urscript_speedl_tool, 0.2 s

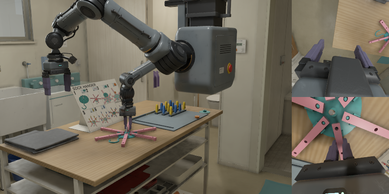R -113 516 1668, 0 100 0, -100 0 3, 17. L -376 210 1214, 0 100 0, 56 0 83, 94. Base. Camera 542, 0 20 98, 100 1 0

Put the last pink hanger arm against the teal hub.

speedl(in_tool([0.001, 0.001, 0.022, 0.00, 0.00, 0.00]), a=5) # right
rq_move(255) # right
speedl(in_tool([0.000, 0.000, 0.000, 0.00, 0.00, 0.00]), a=5) # left
rq_move(0) # left
set_base([0.000, 0.000, 0.00])
